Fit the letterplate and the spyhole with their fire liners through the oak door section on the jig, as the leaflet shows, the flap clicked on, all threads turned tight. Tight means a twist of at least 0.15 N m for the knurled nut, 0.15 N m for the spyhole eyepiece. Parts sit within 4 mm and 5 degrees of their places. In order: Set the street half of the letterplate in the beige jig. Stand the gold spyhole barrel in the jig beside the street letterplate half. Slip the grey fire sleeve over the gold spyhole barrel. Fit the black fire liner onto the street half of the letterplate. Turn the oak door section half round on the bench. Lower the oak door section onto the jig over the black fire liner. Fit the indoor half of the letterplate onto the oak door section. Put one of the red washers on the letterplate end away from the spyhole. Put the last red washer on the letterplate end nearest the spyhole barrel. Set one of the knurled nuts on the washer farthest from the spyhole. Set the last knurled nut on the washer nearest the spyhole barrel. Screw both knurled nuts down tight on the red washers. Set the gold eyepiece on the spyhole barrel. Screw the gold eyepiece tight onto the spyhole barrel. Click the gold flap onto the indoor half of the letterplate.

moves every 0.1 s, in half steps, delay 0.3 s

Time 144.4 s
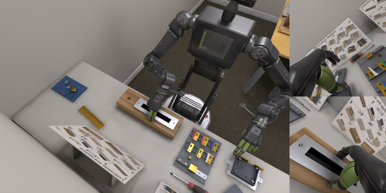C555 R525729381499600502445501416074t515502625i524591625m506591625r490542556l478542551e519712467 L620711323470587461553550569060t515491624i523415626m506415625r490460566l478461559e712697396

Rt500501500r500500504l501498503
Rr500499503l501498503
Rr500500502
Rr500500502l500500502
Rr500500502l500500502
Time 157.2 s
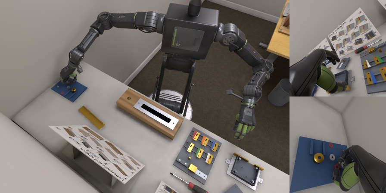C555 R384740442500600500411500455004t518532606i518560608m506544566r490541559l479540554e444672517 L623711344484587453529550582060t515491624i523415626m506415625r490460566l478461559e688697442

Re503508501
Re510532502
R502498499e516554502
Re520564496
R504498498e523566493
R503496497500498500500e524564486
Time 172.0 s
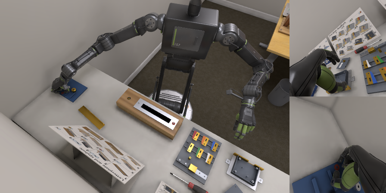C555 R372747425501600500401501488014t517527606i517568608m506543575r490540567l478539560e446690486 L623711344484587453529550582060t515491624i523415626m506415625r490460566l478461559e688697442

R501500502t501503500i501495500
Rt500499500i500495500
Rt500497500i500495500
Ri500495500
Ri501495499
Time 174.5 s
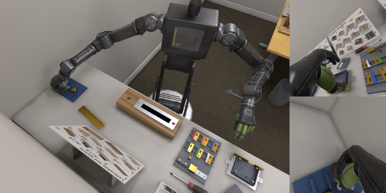C555 R373740425500600500401500488000t518538606i520549607m507544566r490542559l479540554e445688488 L623711344484587453529550582060t515491624i523415626m506415625r490460566l478461559e688696442

R503488501t501500500i500501500r500500501
R503472501t500494501i499509501m500500502r500500502l501500502
R504472500501500502500t500489501i498518501m500501504r500499505l500500503
R504490500t499488502i497519501m500501504
R504504500t499491502i498512500m500500502r500499503
Rt499495500m500499503r500500502l500500501
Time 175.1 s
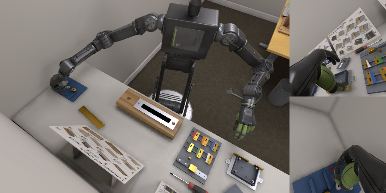C555 R373737425500600500401500488000t518536606i519552607m506544568r490541560l478540555e445687488 L623711344484587453529550582060t515491624i523415626m506415625r490460566l478461559e688696442

Rm500499503
Rl501500501
hold
R502506504t500503499i500498499l501499501
R500522504t501508498i501493498m500500498r500500498l500499500
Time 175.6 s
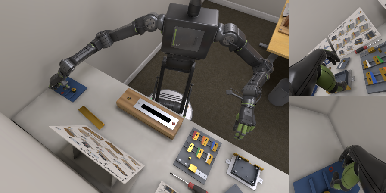C555 R373737424500600500401500488020t517523607i517571608m506544573r490540566l478540558e445687488 L623711344484587453529550582060t515491624i523415626m506415625r490460566l478461559e688696442

R497534503t500503499i500497499m500500499r500499500l500499501
R497540503t501507498i501494498m500500498r500500498l500500499
R499538503t500498501i500502501m500500501r500500501l500500501
R502530504t500497501
R502516504
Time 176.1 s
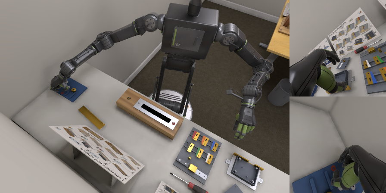C555 R372742425500600500401500488012t517528605i517566606m506544573r490540565l478539559e445689488 L623711344484587453529550582060t515491624i523415626m506415625r490460566l478461559e688696442

Rt500497501
hold
Rt499496502
hold
R505508502t499496502
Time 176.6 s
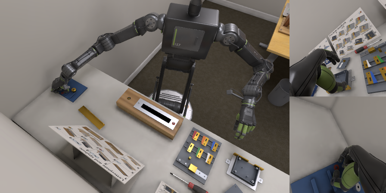C555 R372747425500600500401500488013t518528605i517568607m506544574r490540566l478539560e447691486 L624711344484587453528550582060t515491624i523415626m506415625r490460566l478461559e688696442

R509504501t499496502
R510502498
Rt500495502
hold
Rt501496501
hold
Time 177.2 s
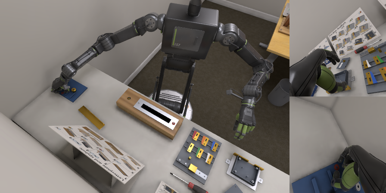C555 R372747425500600500401500488015t516526606i517568607m506544574r490540566l478539560e447691486 L623711344484587453529550582060t515491624i523415626m506415625r490460566l478461559e688697442

Rt502502500i500495500
Rt501503500
Ri500495500
Rt502503500i501495500
Rt502503500i501495500
Rt502503500i501495500
R503502501t501504500i500495500
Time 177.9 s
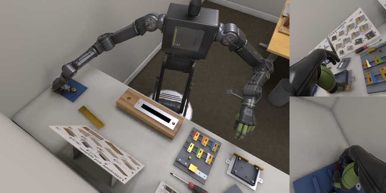C555 R373747425500600500401500488011t516528606i518563608m507544574r490540566l478539560e447691486 L624711344484587453528550582060t515491624i523415626m506415625r490460566l478461559e688697442

Ri500495500
Rt501504500i501495500
Rt501504500i501495500
Rt500504501
Rt500504500
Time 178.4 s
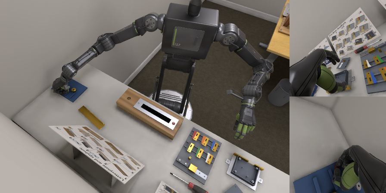C555 R373747425500600500401500488002t517533606i519555608m507544574r490540566l478539560e447691486 L623711344484587453528550582060t515491624i523415626m506415625r490460566l478461559e688697442

R501496502t500504500
R501490502t501505500
R501482502t501505500
R501476502t500500499
R501472502t500502498i500497498m500500499r500500499l501500499
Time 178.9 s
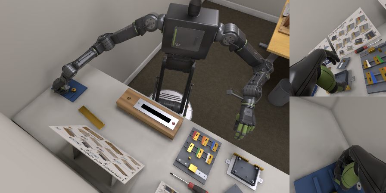C555 R373747425500600500401500488000t517538607i520551608m507544574r490540566l478539560e447691486 L623711344484587453529550582060t515491624i523415626m506415625r490460566l478461559e688696442

R501468502t501504497i501495497m500500497r500500497l501500497e490482506
R501472502
Rt500502499i500498499m500500497r500500497l501500497
R503494501t500502499m500500497r500500497l500500498
Rm500500497r500501498l500501498
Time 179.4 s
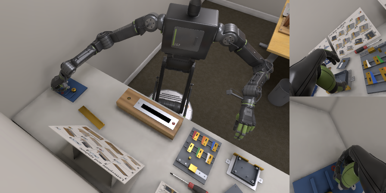C555 R373740425500600500401500488000t518540606i520550607m507544571r490540564l479539557e445687488 L623711344484587453529550582060t515491624i523415626m506415625r490460566l478461559e688697442

Ri500499499
R503488501t500500499i500501499
R503472501t500493501i499509501m500500502r500500502l500500502
R503470501t500486501i498517501m500499504r500500504
R503488501t500485501i498518500m500498504r500500505
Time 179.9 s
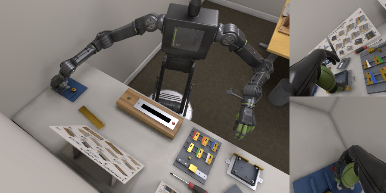C555 R373740425500600500401500488000t517539606i519551607m507544568r490541561l479540555e445687489 L623711344484587453529550582060t515491624i523415626m506415625r490460566l478461559e688697442

R503502501t499489501m500499503r500500502l500500502
Rt499496500m500501503r500500501
Rt500499499
Rl500499501
hold
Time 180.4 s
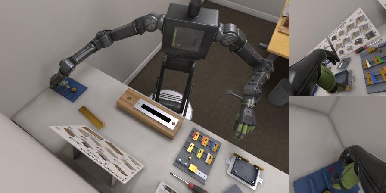C555 R373737424500600500401500488019t517523607i517571607m507543573r490540565l478540558e444686489 L623711344484587453529550582060t515491624i523415626m506415625r490460566l478461559e688697442

R501504502t500502500i500498500l501499501
R499520503t501508498i501493498m500500498r500500498l501500499
R499534503t500503499i500497499m500500499r499500500l501500500
R499540503t500509497i501492497m500500497r500500498l500500499
R499538503t500499501i500499501m500500501r500500501l500500501
R501528502t501504499i501495499m500500498r500500498l500500499
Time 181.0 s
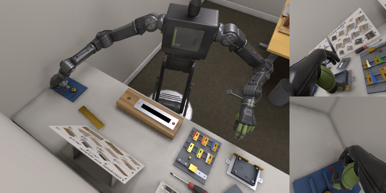C555 R373740425500600500401500488013t517527605i518567606m507544573r490540565l479539558e445688488 L623711344484587453529550582060t515491624i523415626m506415625r490460566l478461559e688697442

R503516501t500495502i499505502m499500502r500500502l500500501
Rt500495502
R501508502t500494502m500500502
Rt500494502
Rt500495502
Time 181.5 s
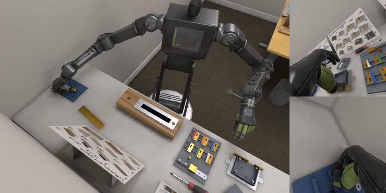C555 R372747425500600500401500488009t517530605i518564606m506543572r490540564l479539558e446690486 L624711344484587453528550582060t515491624i523415626m506415625r490460566l478461559e688697442

R507506501t500495502
R511502500t500495502
R511500500t500495502
hold
hold
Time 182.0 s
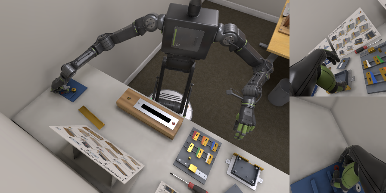C555 R372747425500600500401500488015t517526606i517568607m506543574r490540566l479539559e446690486 L623711344484587453529550582060t515491624i523415626m506415625r490460566l478461559e688697442

Rt501501501i500495500
Rt501503500
Rt501503500
Rt501503500i500495500
Rt501503500
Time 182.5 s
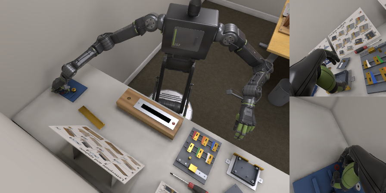C555 R373746425500600500401500488014t516526607i517566607m506543574r490540566l479539559e446690486 L623711344484587453529550582060t515491624i523415626m506415625r490460566l478461559e688697442

Rt501503500i500495500
Rt501504500i501495500
Rt501504500i501495500
Rt501504500i501495500
Rt500504500i500495500
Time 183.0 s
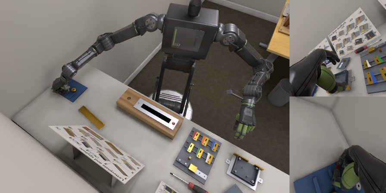C555 R373747425500600500401500488006t517530606i518559608m506543574r490540566l479539559e446690487 L623711344484587453528550582060t515491624i523415626m506415625r490460566l478461559e688697442

Rt500503500i500496500
Rt500503500i500497500
Rt500504500
R501492502t500504500
R501484502t500505500
R501478502t500505500
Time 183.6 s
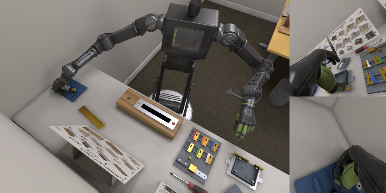C555 R373747424500600500401500488000t517536606i519552608m506543574r490540566l479539559e446690487 L623711344484587453529550582060t515491624i523415626m506415625r490460566l478461559e688697442

R503474503t501501499i501498499
R503472503t501502498i501497498m500500498r500500498l500500498
R501470502m500500497r500500497
R501478502m500500497r500500497l501500497
Rm500500497r500500497l501501498
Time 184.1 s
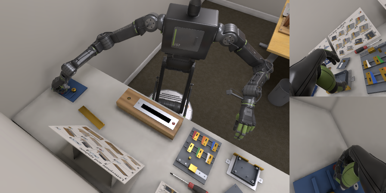C555 R373743425500600500401500488000t517540607i519552609m506543574r490540566l479539559e446689488 L623711344484587453529550582060t515491624i523415626m506415625r490460566l478461559e688697442

Rm500500497l500501498
Rr500501498
hold
R501500502500490500500t500499499i499501499m500500501r500500501l501500501
R499504503500476500500t500494500i499508500m500500504r500500502l501499503
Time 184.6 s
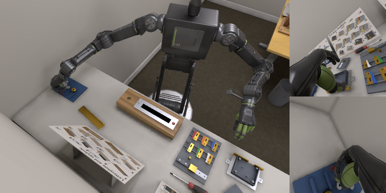C555 R373740425500600500401500488000t517540606i520551608m507544569r490541561l478540555e445688489 L623711344484587453529550582060t515491624i523415626m506415625r490460566l478461559e688697442

R499506503499470498500t500490500i498513500m500500502r500498503
R499506503499470498500t500491501m500500502r500499503l500499503
R496506502498472501500m500500502
R499506503498476501500
R501502502500484500500m500500502r500501501
